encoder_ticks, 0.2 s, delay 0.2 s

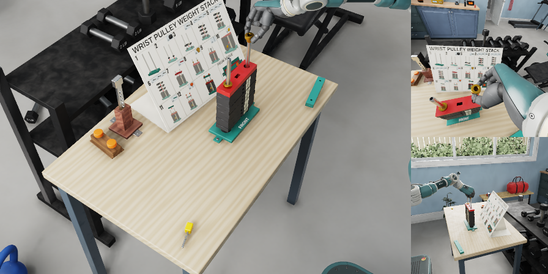R joints 76 58 -75 102 52 -60 89, 644 -199 309, 24 43 -87, 88 -48 0, 12, tips 16 26 124, 16 62 125, 7 45 63, -10 43 56, -22 41 51. Torso joints 730. Base. Camera 112 784 1108, 38 -54 -75, -82 -58 0
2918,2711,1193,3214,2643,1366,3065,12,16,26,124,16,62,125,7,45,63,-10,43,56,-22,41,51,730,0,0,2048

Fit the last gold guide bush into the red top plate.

2900,2708,1189,3210,2624,1381,3075,0,18,44,119,18,47,120,7,45,63,-10,42,56,-21,42,51,730,0,0,2048
